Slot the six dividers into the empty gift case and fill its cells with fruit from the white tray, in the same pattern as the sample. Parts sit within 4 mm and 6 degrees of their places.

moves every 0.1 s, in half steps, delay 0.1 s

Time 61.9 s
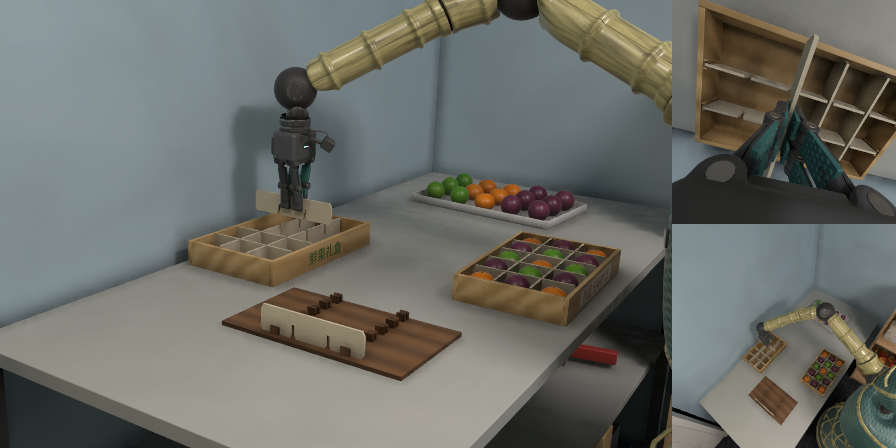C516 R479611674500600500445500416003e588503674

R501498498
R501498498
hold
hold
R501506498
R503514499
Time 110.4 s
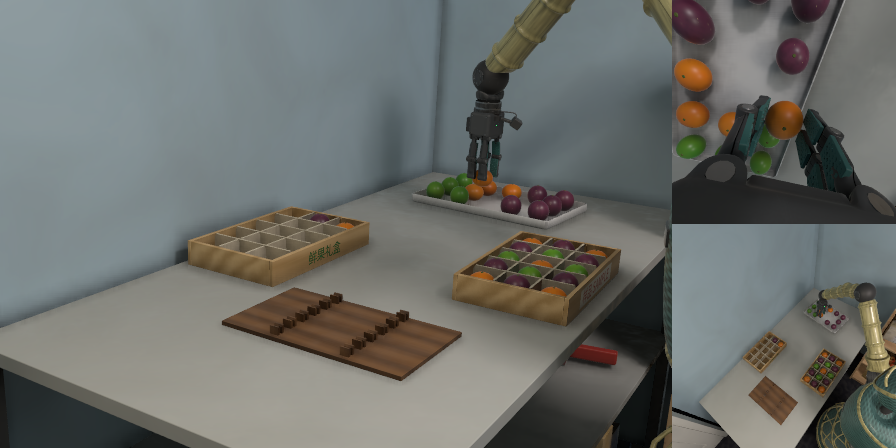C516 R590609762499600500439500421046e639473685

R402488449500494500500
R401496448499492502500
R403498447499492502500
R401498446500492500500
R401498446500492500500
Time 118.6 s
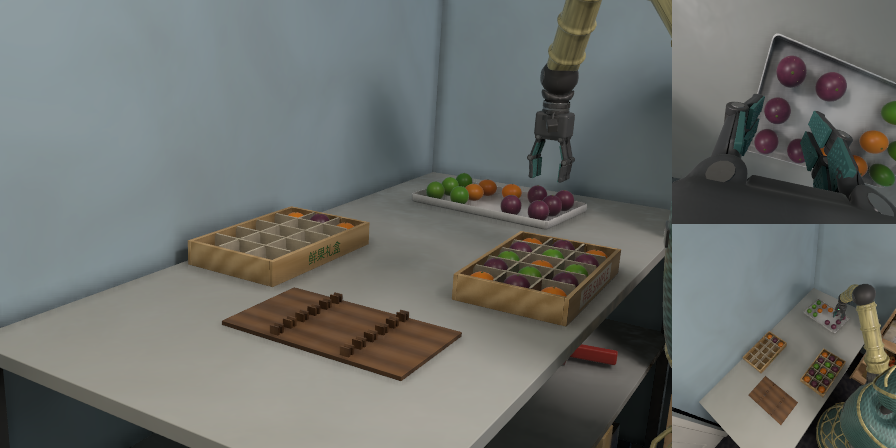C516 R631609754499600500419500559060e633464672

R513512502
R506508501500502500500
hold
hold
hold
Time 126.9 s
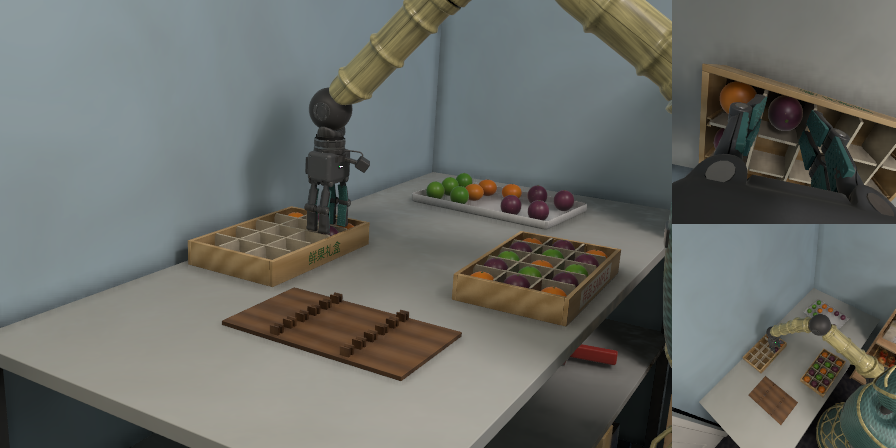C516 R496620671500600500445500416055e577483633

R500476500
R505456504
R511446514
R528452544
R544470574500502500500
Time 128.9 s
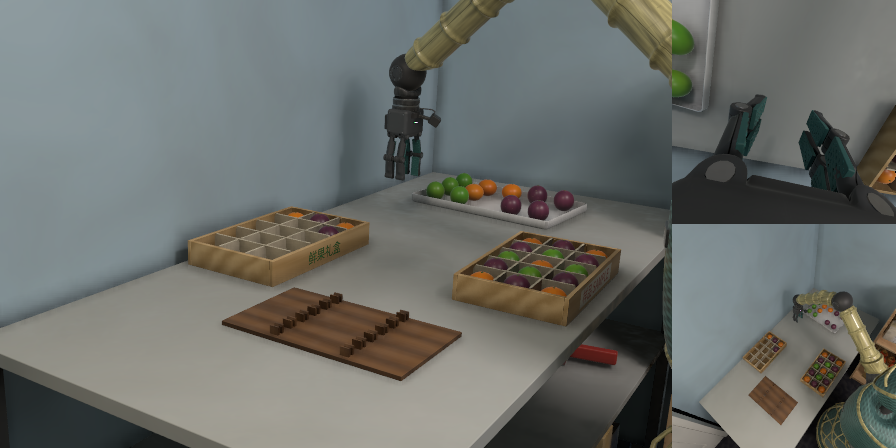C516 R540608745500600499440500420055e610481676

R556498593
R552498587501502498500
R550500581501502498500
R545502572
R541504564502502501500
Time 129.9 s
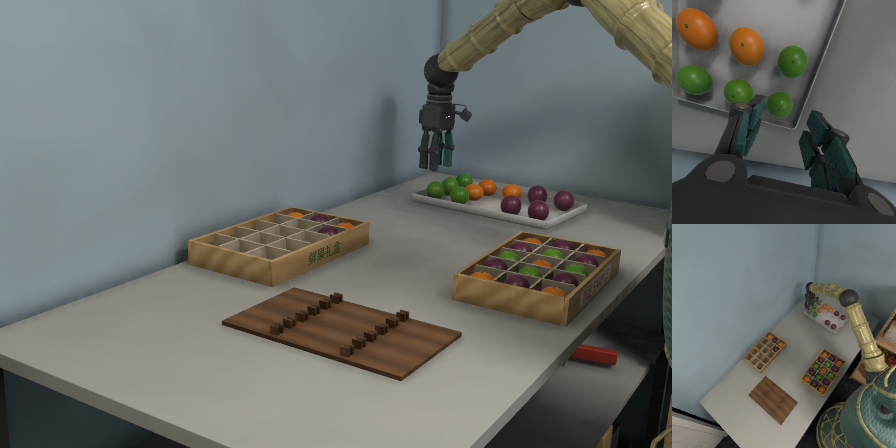C516 R565611786500600500438500421055e623497697

R503508504
hold
hold
R501498498
hold
hold
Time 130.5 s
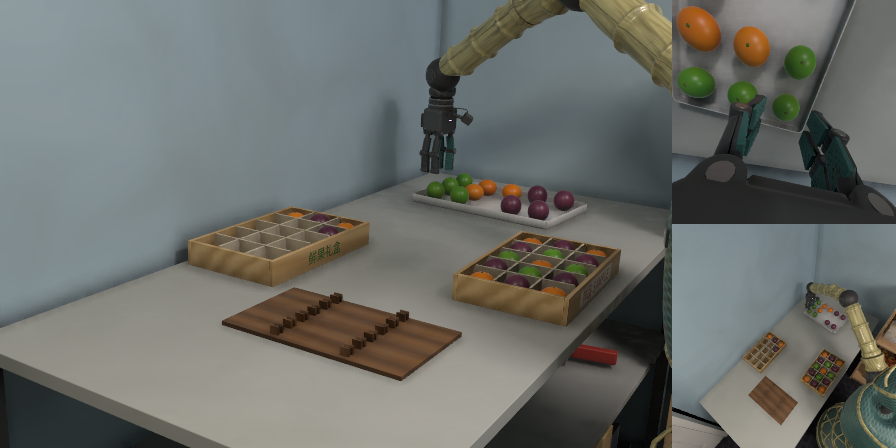C516 R566613787500600499437499422055e623499698

hold
R499508497
R498518495
R498532495
R499538497
R501540498
R501534498
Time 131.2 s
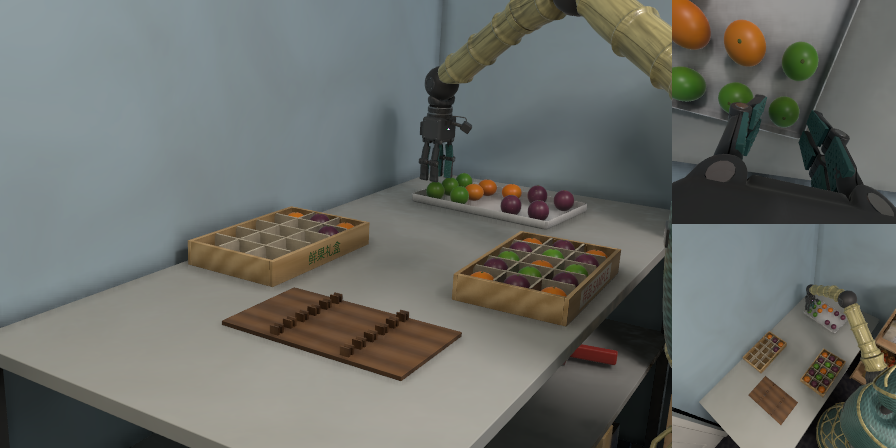C516 R566619787500600499437499422055e622502699

R499520497
R499510497
hold
hold
hold
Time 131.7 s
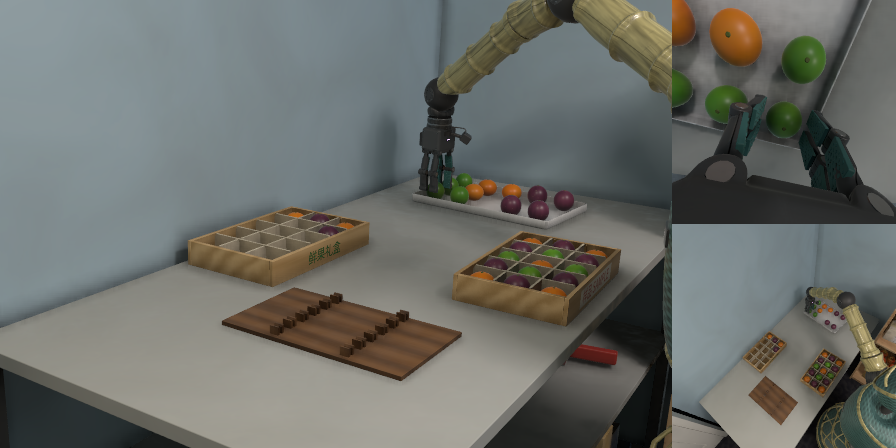C516 R566625787500600499437499422055e621505700

R499498497500500500483
hold
hold
hold
R500498500502500501495
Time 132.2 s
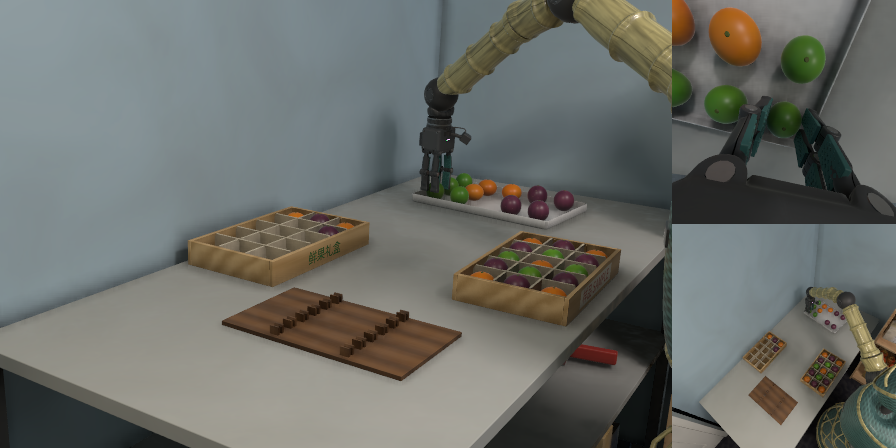C516 R566625787500600499437499422041e621505700

hold
R501498498
hold
hold
R501488498
R501474498
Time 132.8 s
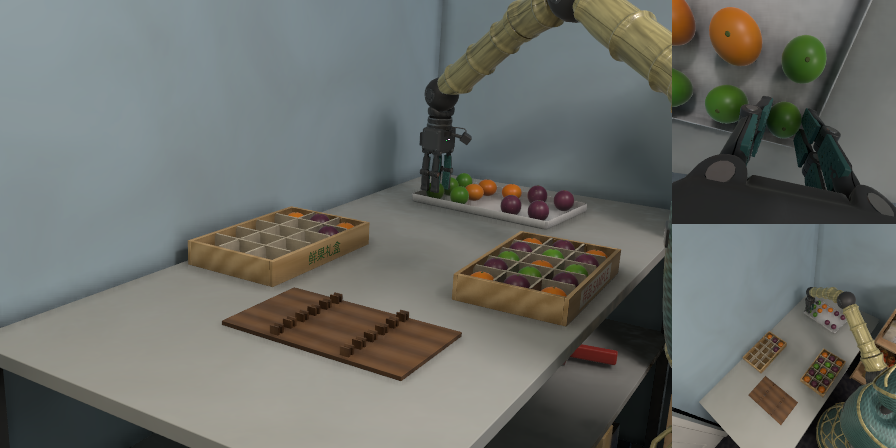C516 R566625787499600500437500422040e621504700

R499450497
R496432494
R483422476
R466424455499498497500
R446446432
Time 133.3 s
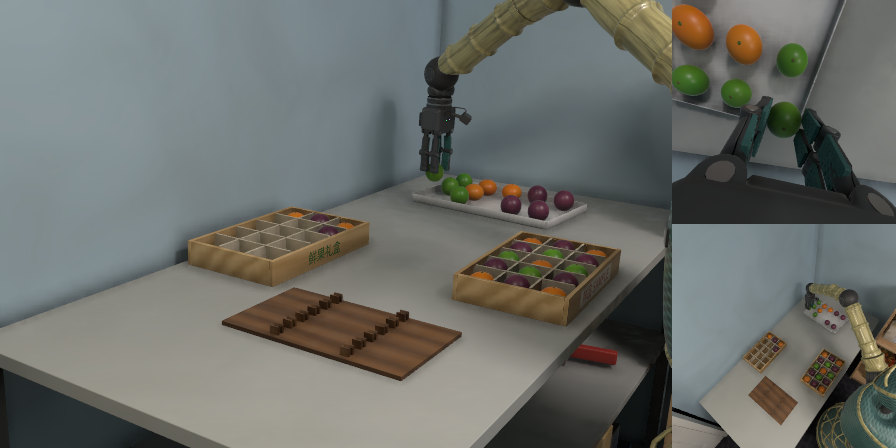C516 R563610784499600500438500422040e623496697

R436470416500498500500
R431490412500498500500
R433496413500498500500
R432500410
R430498409499496502500
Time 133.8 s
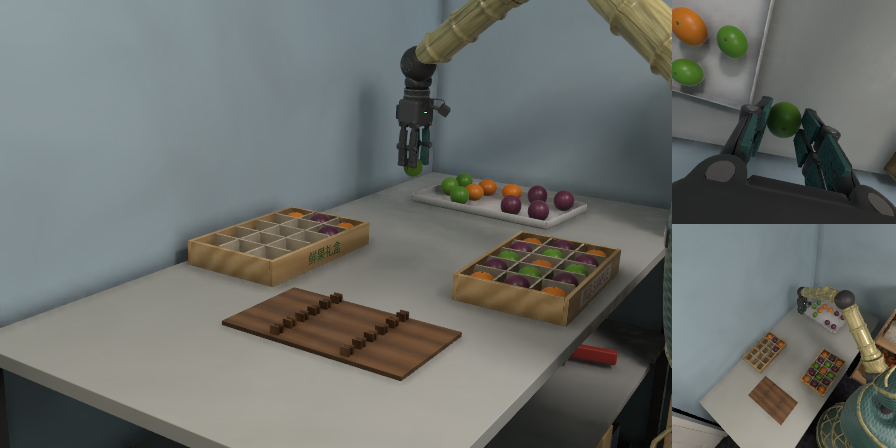C516 R546605762500600501439501421040e614486684

R431496412
R433498413
R431498412498498499500
R430498409
R430498409500498500500
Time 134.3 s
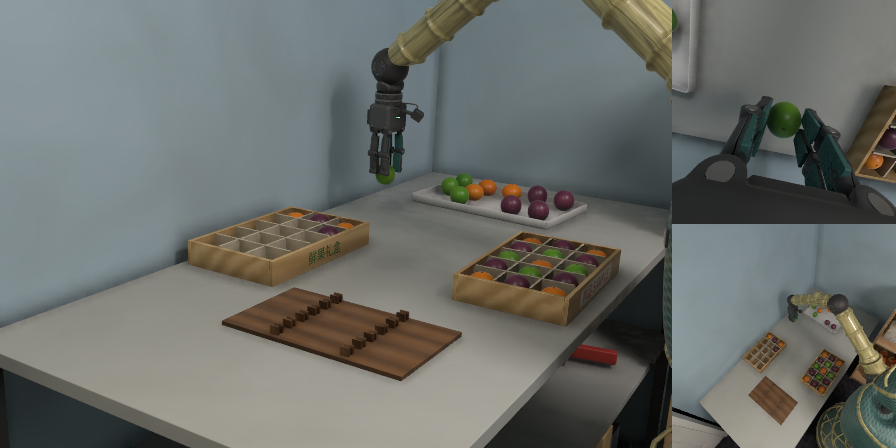C516 R528604738500600500441500419040e603482671

R433498413500498500500
R433498413499496502500
R431498412
R432498410500498500500
R431498412500498500500
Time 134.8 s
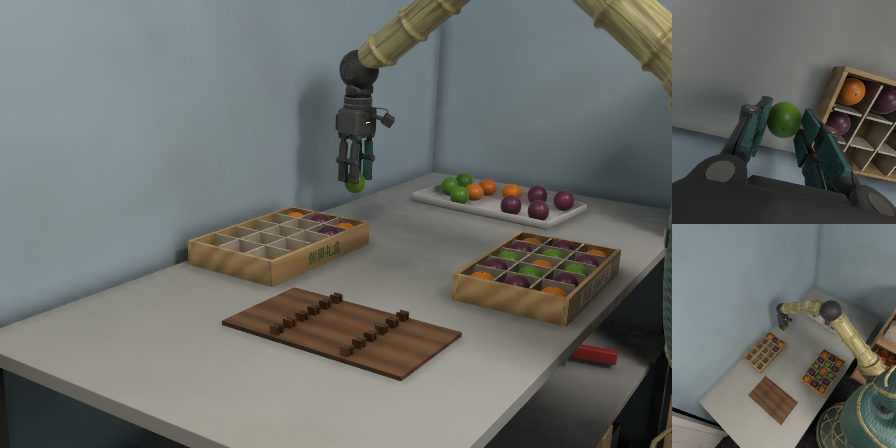C516 R511604716500600500443500418040e592481657

R431498412
R434498415499498502500
R437500419
R444502427500498500500
R451506435
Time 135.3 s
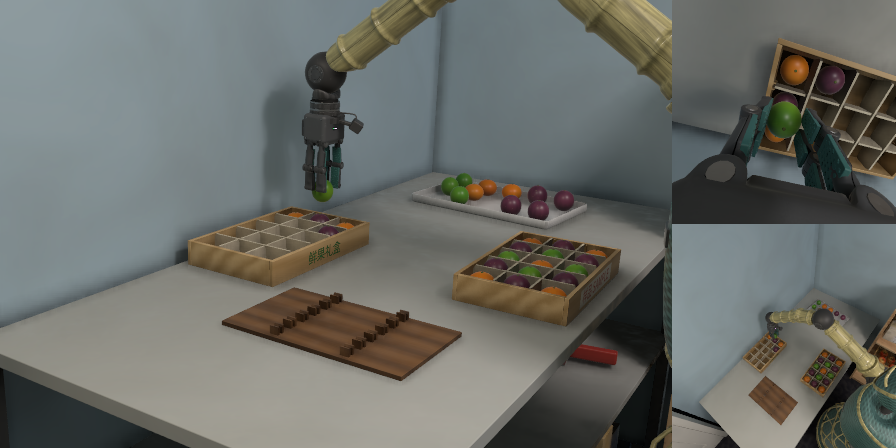C516 R493604694500600500444500417040e582483643

R460510448500498500500
R471514464
R480516473
R490514484
R496510494
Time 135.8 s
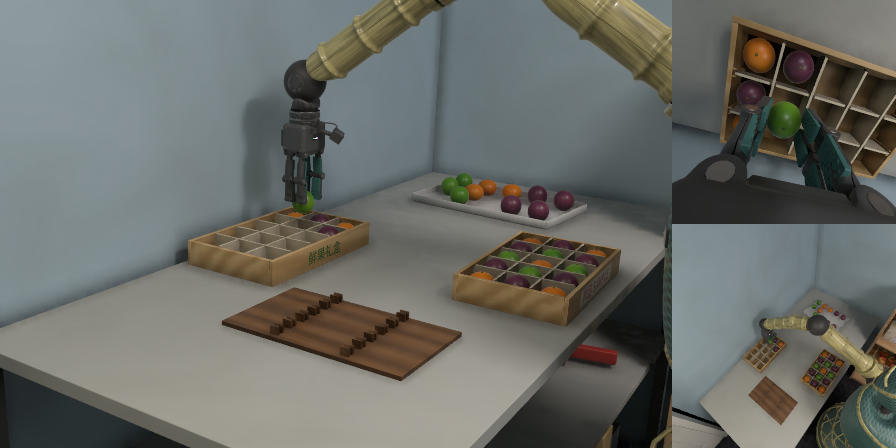C516 R483608680500600500445501416040e575487636

hold
R500502500
hold
hold
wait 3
R500506500
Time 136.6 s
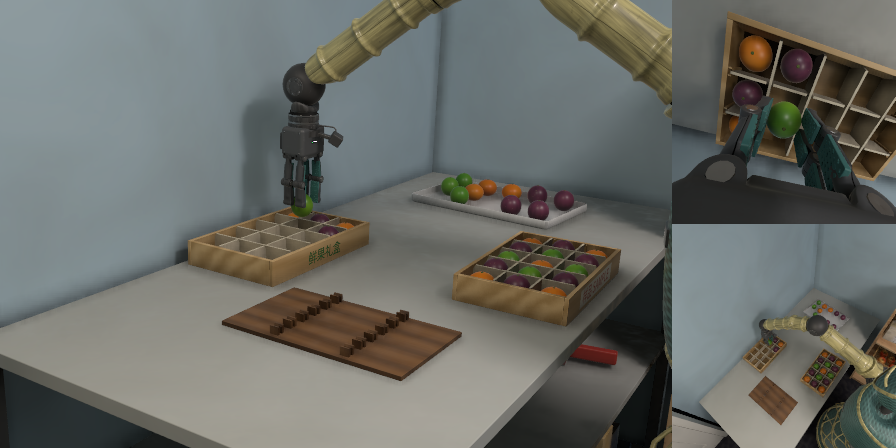C516 R483609680500600500445500416040e574488636

R501516498
R501530498
R501536498
R500536500
R502530501
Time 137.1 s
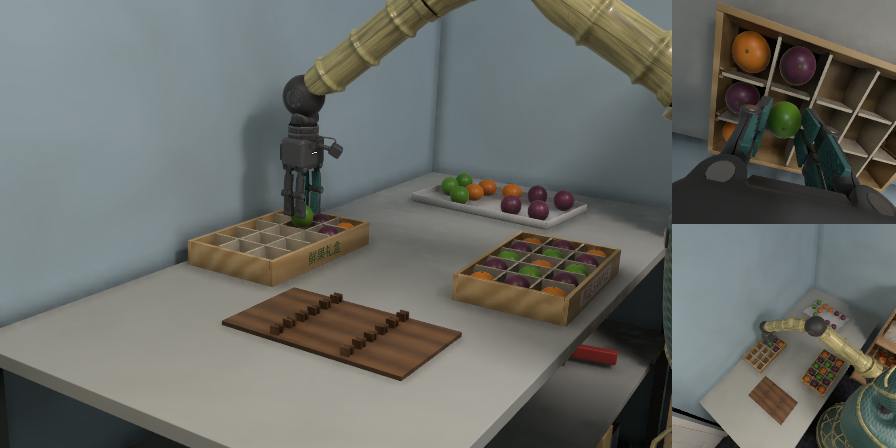C516 R483616680500600500445500416040e573491636

R502520501
R501510498
hold
R501500498500498500513
hold
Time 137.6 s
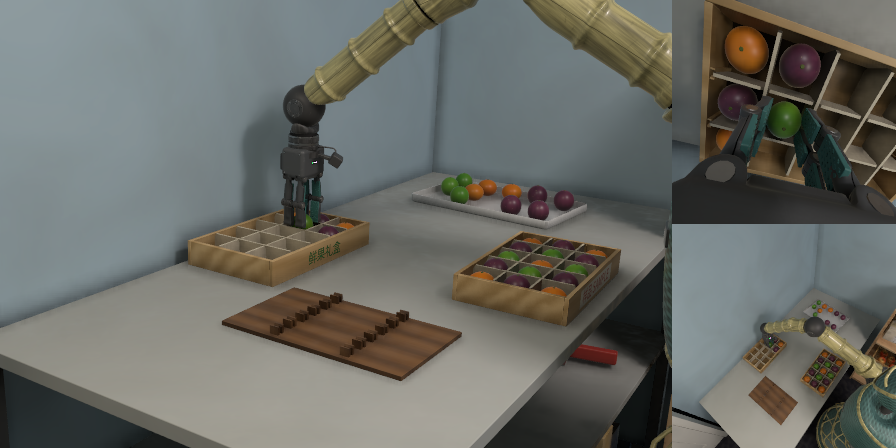C516 R483620680500600500445500416040e571493637

hold
hold
hold
hold
R500490500
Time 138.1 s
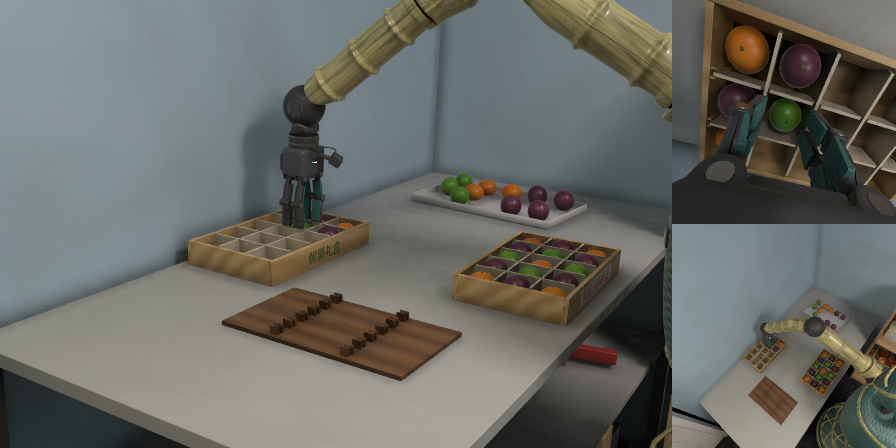C516 R483620680500600500446500416053e571493637

R500476500
R505456503
R516446508
R543454525500502500500
R571468541
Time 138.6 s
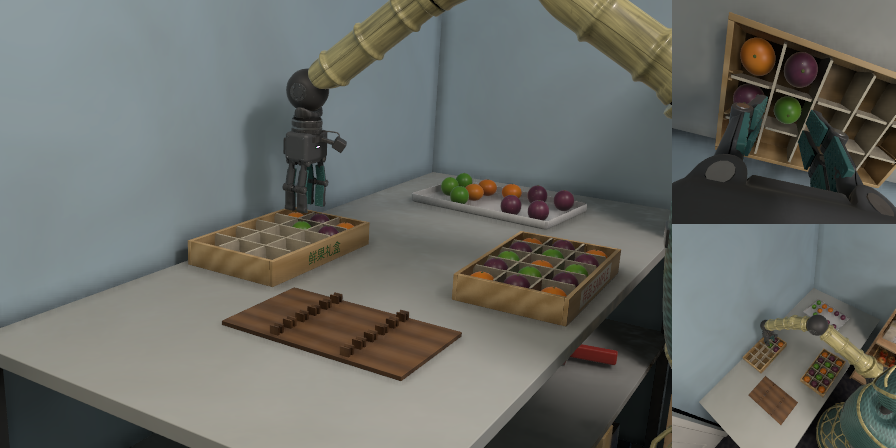C516 R485611681500600500446500416053e574488637

R589484551498502499500
R594492554500502500500
R594498554500502500500e549464528
R596498554500502500503
R596500554501502498503
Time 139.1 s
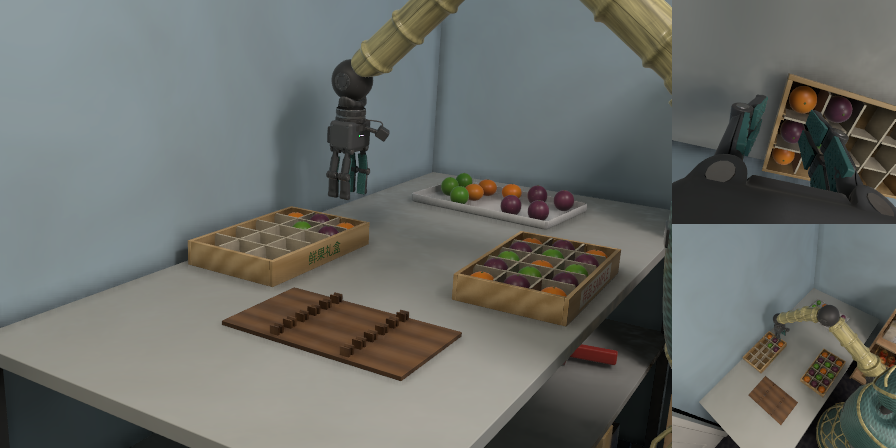C516 R509608695499600500444500417054e588477644

R596500554499502497500
R594500554499502497500
R596498554501504498500
R596498554
R594498554500502500500
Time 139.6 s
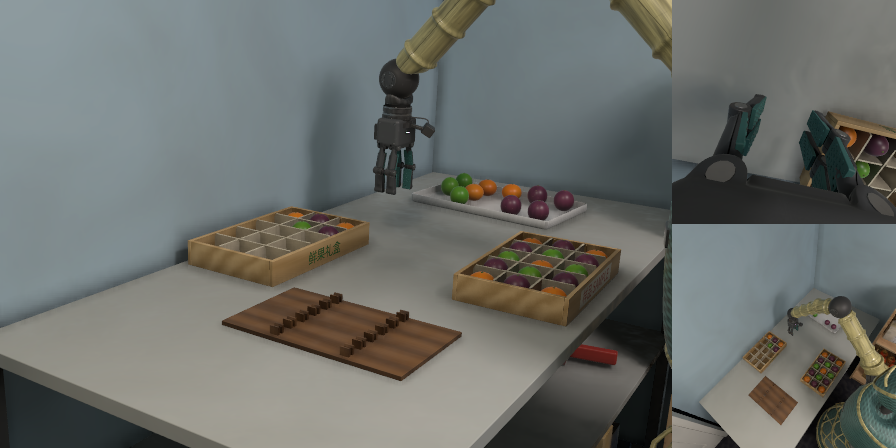C516 R535608710500600500442500419056e602470654

R596500554
R594500554501502498500
R594498554
R594498554501502498500
R594498554500504500500
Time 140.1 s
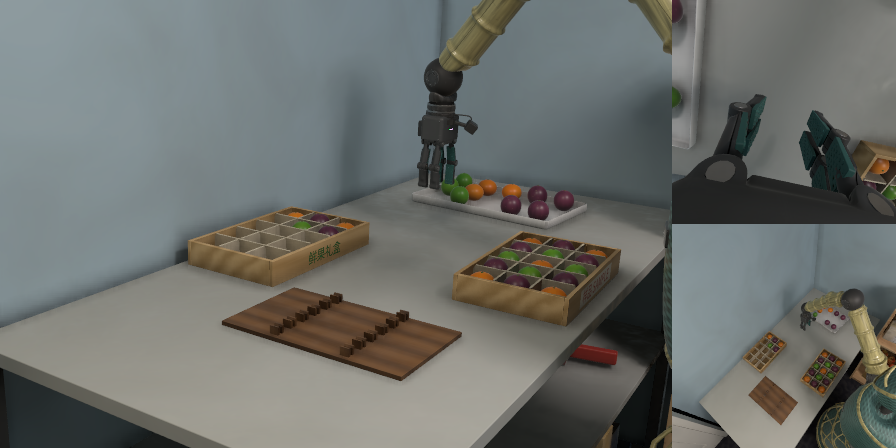C516 R558608724500600500441500419056e618465664

R596500554500502500503
R594498554501502498500
R592498553
R587498550501502498500
R581500545
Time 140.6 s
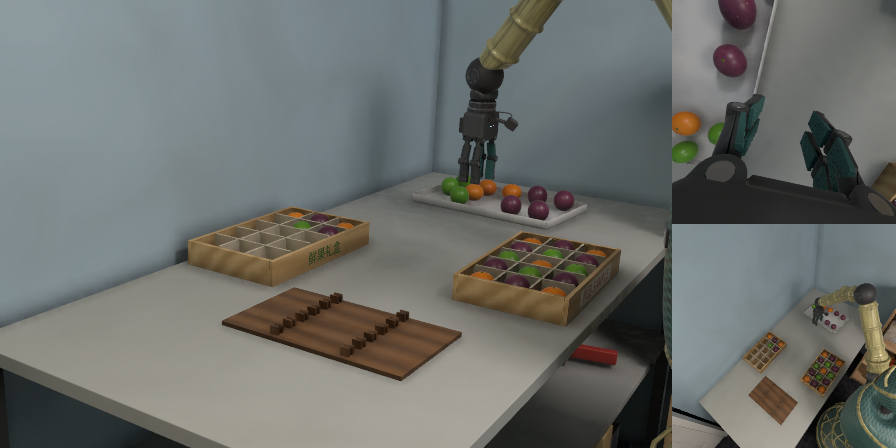C516 R586608740500600500439500421059e635464673

R571500541501502498500
R564502537
R554504530500502500500
R546506524
R535510519
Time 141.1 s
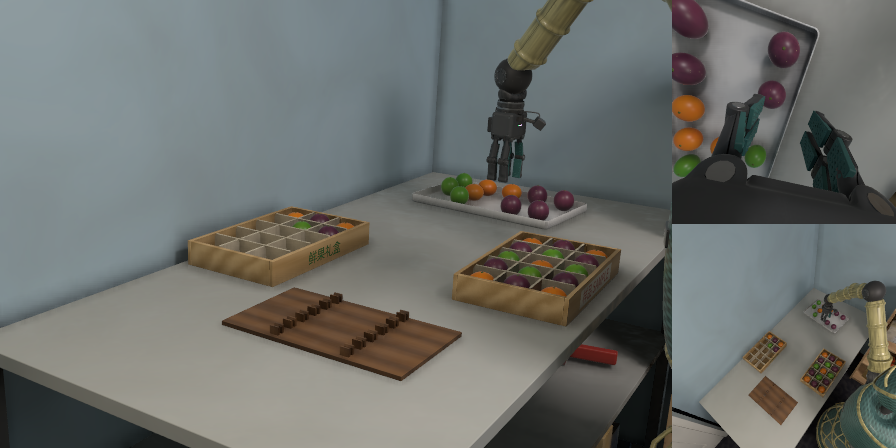C516 R604609750499600499438499422059e647465679

R524512514
R514512507
R506508501
R501504498
hold
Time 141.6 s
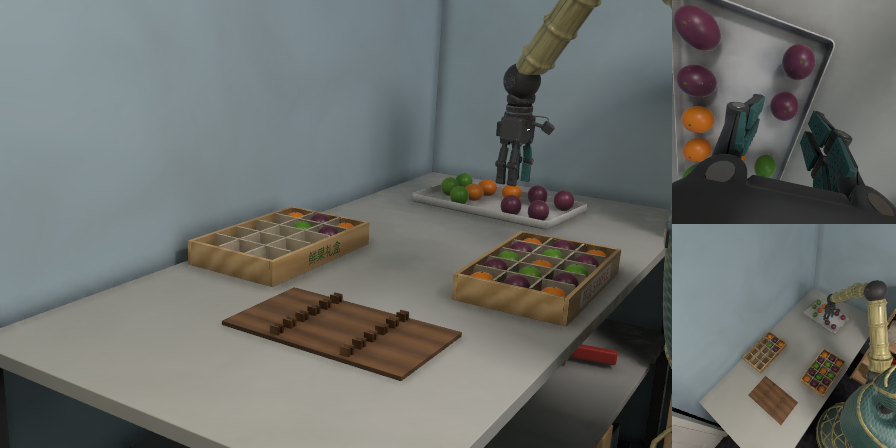C516 R608612753500600499438499422059e650467682

hold
hold
R501508498
R501518498
R499534497
R499544497
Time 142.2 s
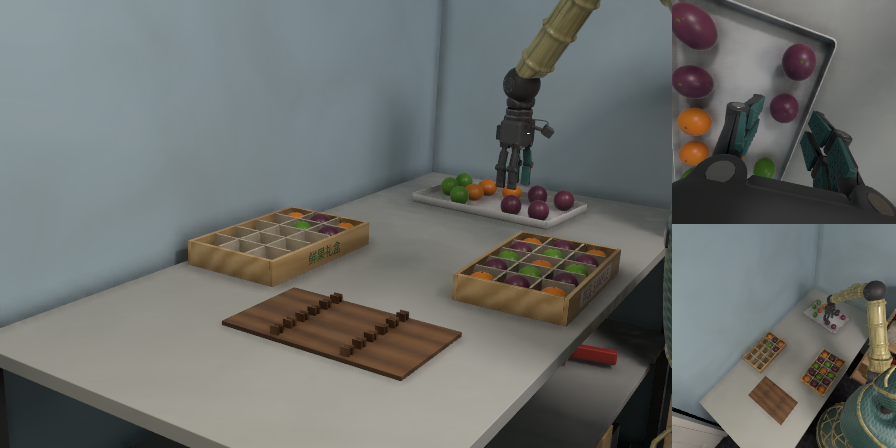C516 R608615753500600500438500422059e650468683

R501544498
R500536500
R501522498
R501512498
hold
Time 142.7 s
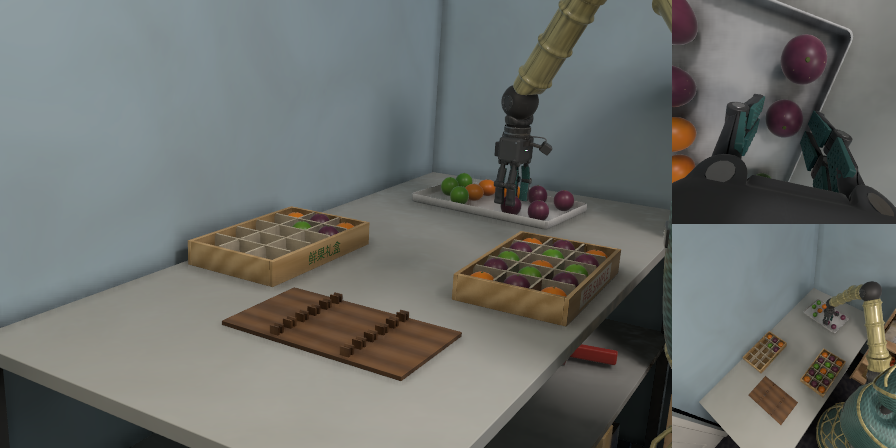C516 R608624753500600499438500422060e647473688

hold
hold
R499498497500500500481
hold
hold
hold
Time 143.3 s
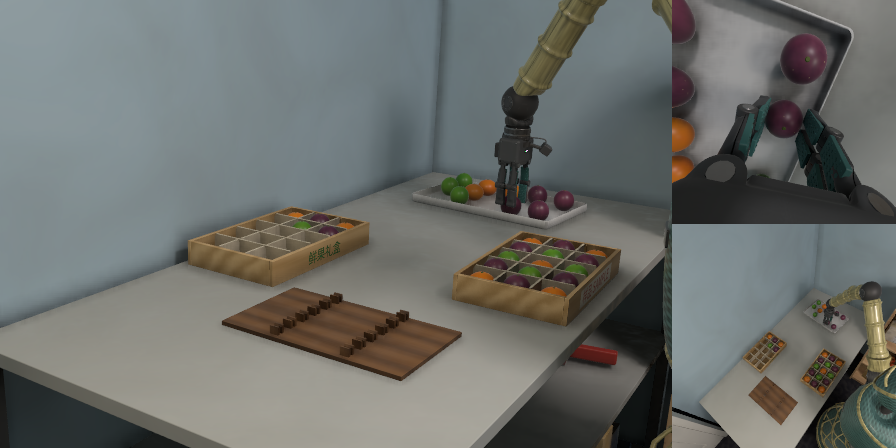C516 R608624753500600499438499422044e647473688

R500500500500500500494
hold
hold
R501498498502500501507
hold
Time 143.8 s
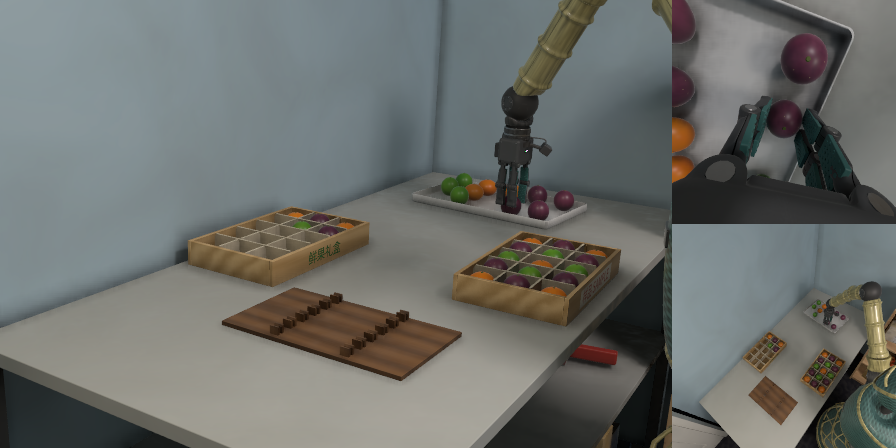C516 R608625753500600499438499422042e647473688

hold
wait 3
R498490499
R498476499
R501454498
R497438496
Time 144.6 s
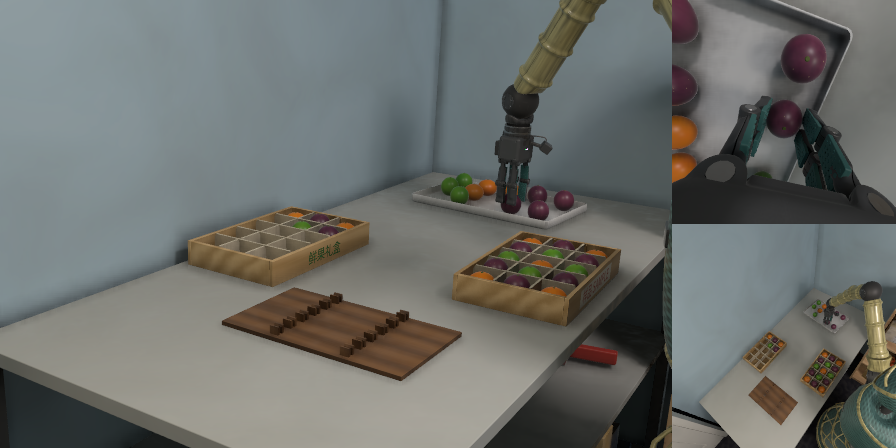C516 R608623753499600500438500422042e647472687

R477426487
R453426478499498497500
R429446468499494497500
R411472460500494500500
R403490456500494500500
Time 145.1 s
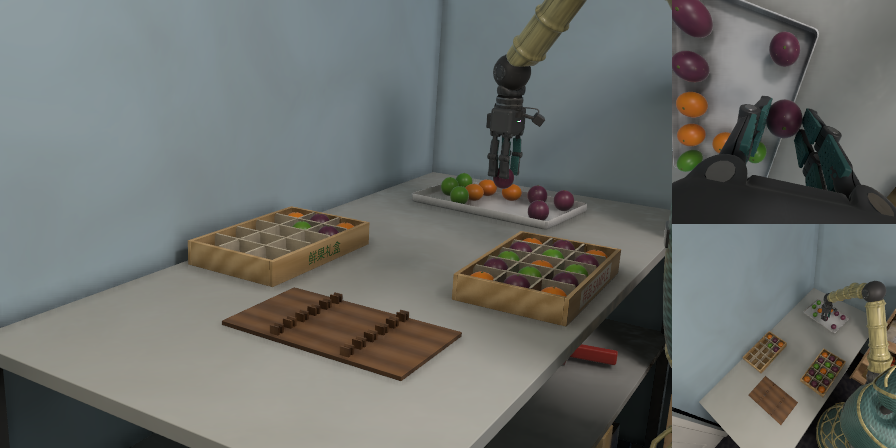C516 R599605748500600500439500420042e645463677

R400496455500494500500
R401498453499494502500
R401498453499494502500
R402500455499494502500
R402500455499494502500
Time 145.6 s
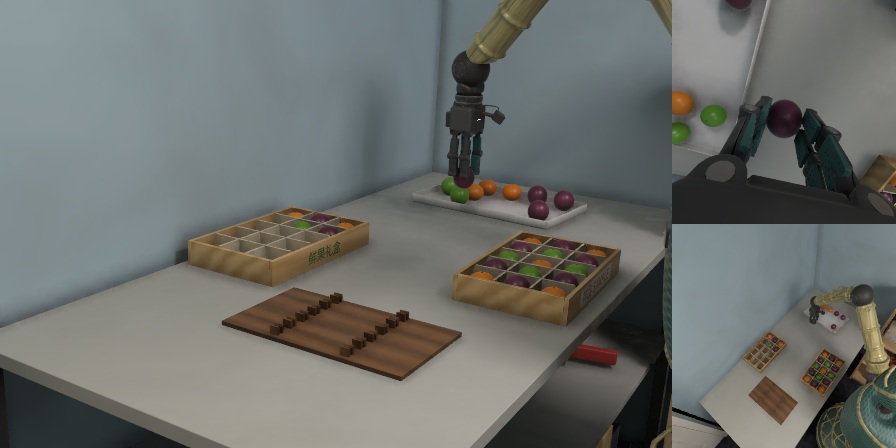C516 R576604738501600500443500418042e629464670

R402500455500494500500
R402498454502494501500
R401498453501494503500
R402498454499494502500
R403498456499492502500
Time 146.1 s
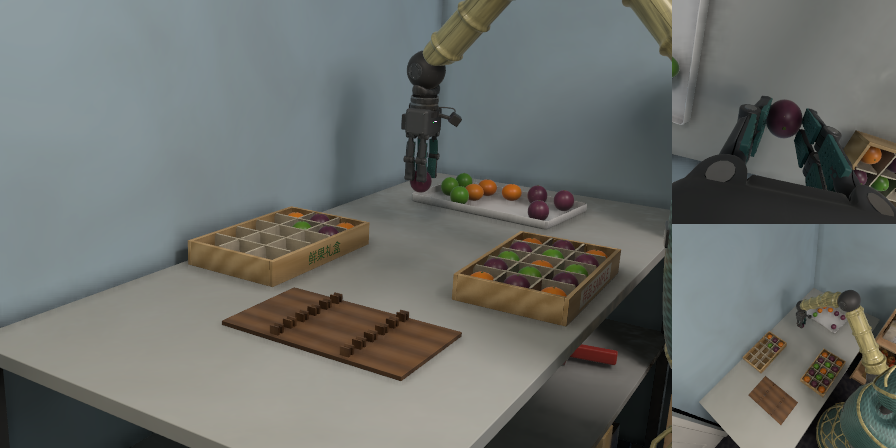C516 R546604724500600500448500414042e613468663

R403500456500494500500
R402500455500494500500
R402498455499494502500
R402498455501494503500
R403500456501494503500
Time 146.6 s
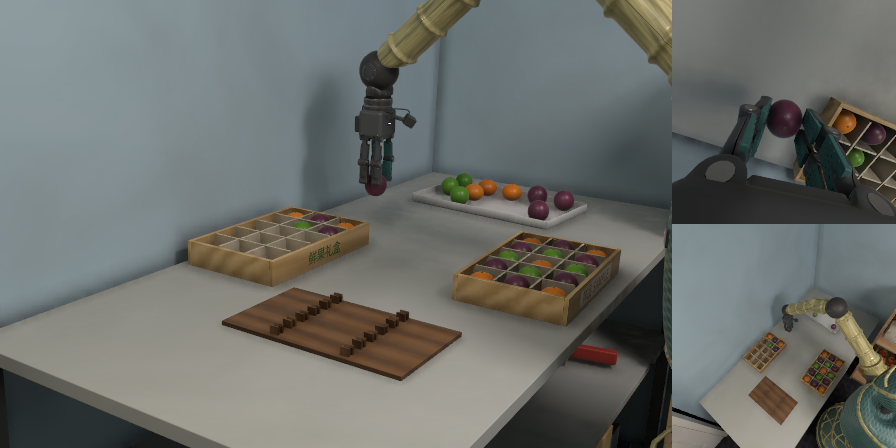C516 R520604712501600500454500411042e598475656

R402500454500494500500
R402500454500494500500
R402500455499494502500
R403498456501494503500
R411500460501494503500
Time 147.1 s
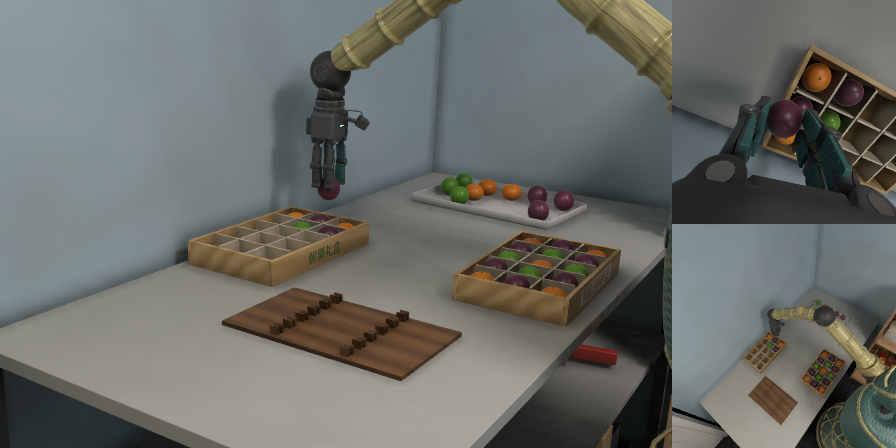C516 R494604700501600500459500409042e583486649

R422502463499494502500
R433504468499496502500
R443508475500496500500
R458512480
R470514484
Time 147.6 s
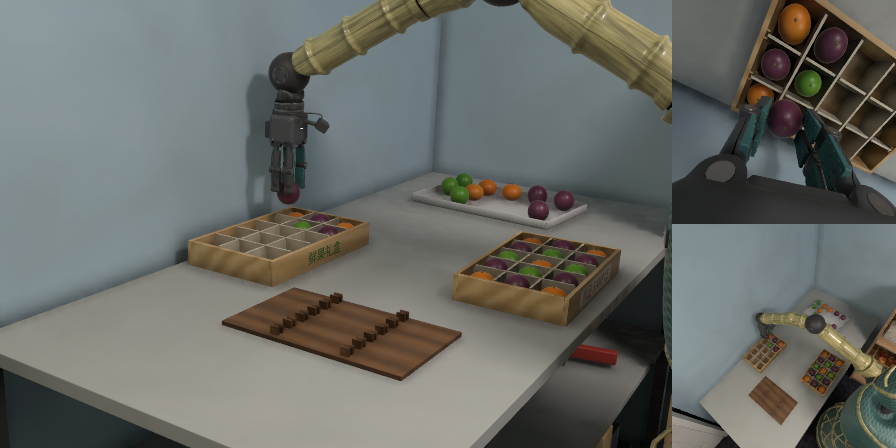C516 R473605691500600500463500407042e572498644

R484512492
R493508497
hold
hold
hold
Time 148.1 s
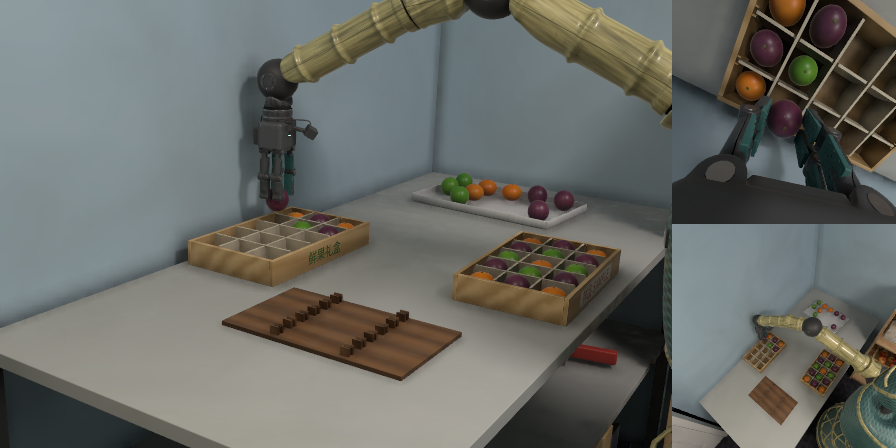C516 R469608689500600500464500407042e568502643

R500500500
hold
R502502501
R502500501
hold
hold
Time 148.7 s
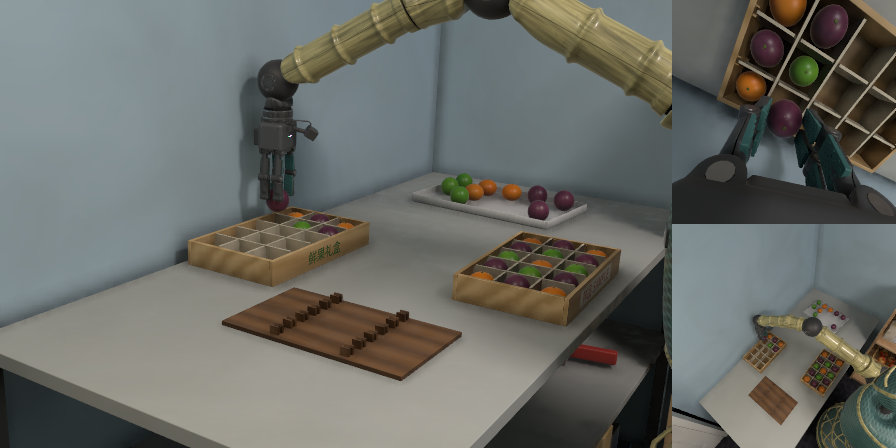C516 R469609689500600500464500407042e569502644

hold
R500508500
R500518500
R500532500
R500540500
R503538499
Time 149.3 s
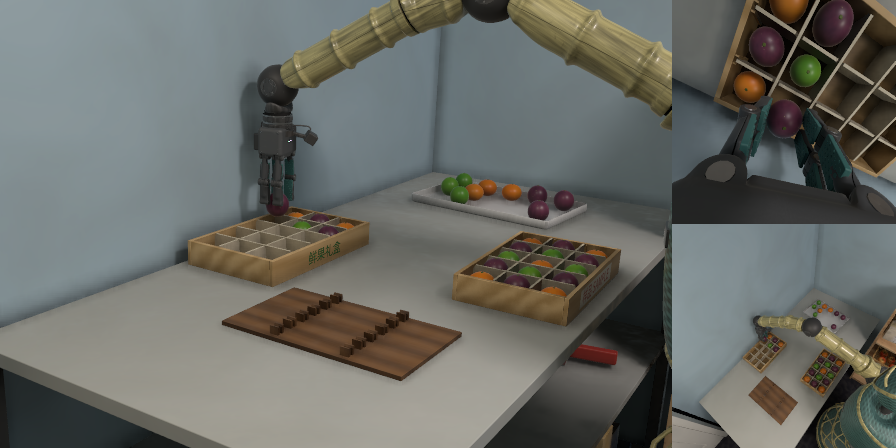C516 R469612689500600500464500407042e568504644

R501532498
R500522500
R500512500
hold
R501498498502498501513
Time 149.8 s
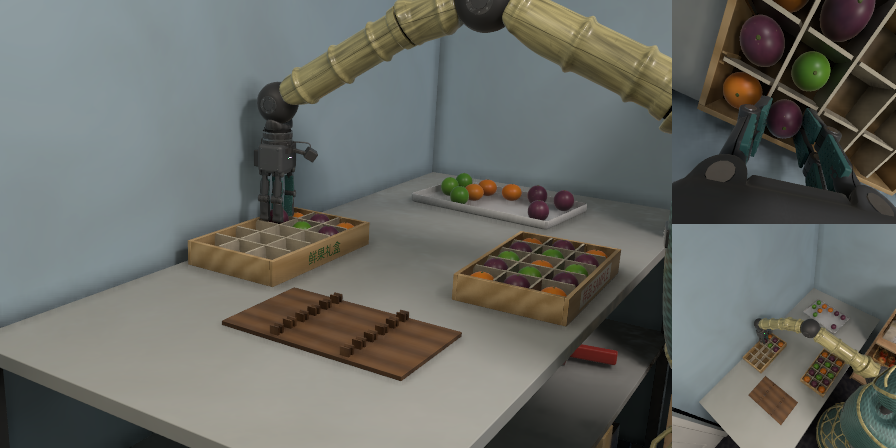C516 R469620690500600500464500407042e566508645

hold
R500500500500500500500
R500500500
hold
hold
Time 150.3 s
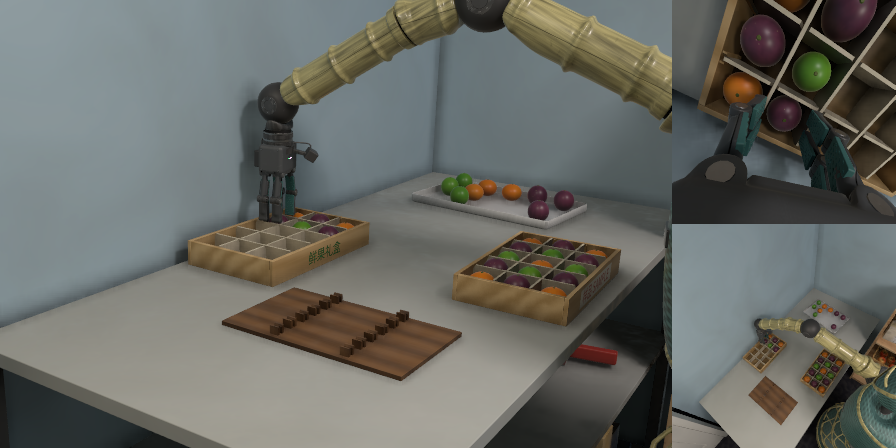C516 R469620690500600500464500407055e566508645

hold
hold
R500498500
hold
hold
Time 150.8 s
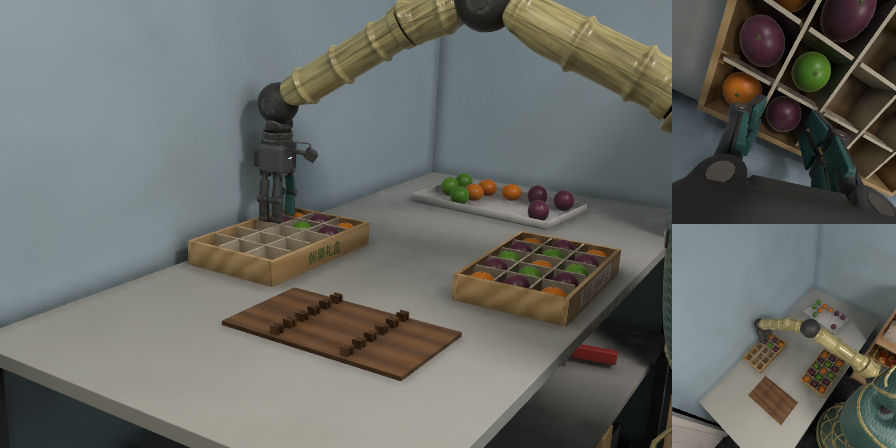C516 R469620689500600500464500407055e566508645

hold
R501490498
R501476498
R504458502
R512446508
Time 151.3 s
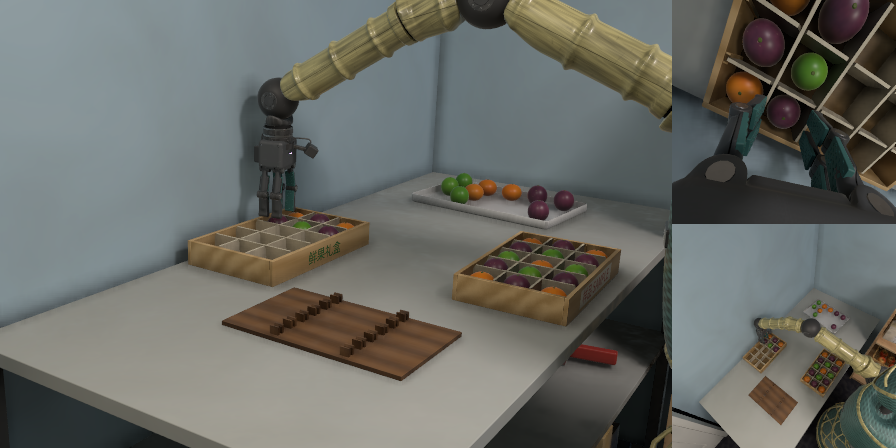C516 R469617689500600500464500407055e567506644

R537452529500504500500
R563466550500506500500
R580484560500506500500
R584494565500506500500
R584498565498506499500
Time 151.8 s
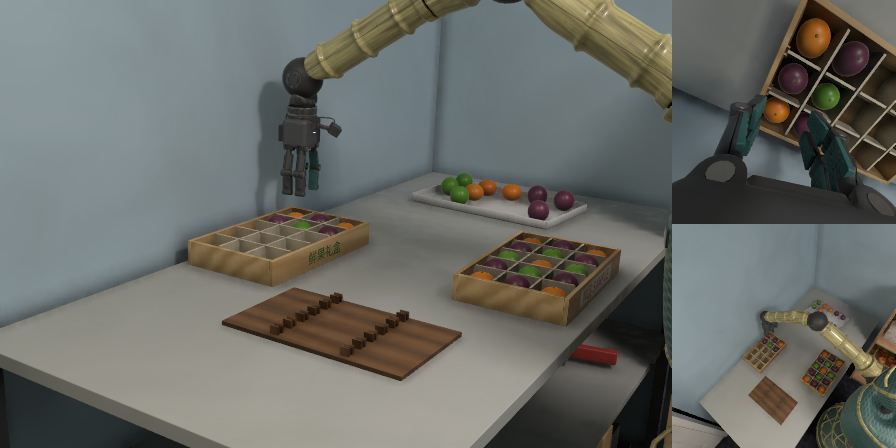C516 R483608700500600500460500408055e575495649

R584498565498506499500
R585498567501508498500
R586498565501508498500
R584498565500506500500
R586498565500506500500
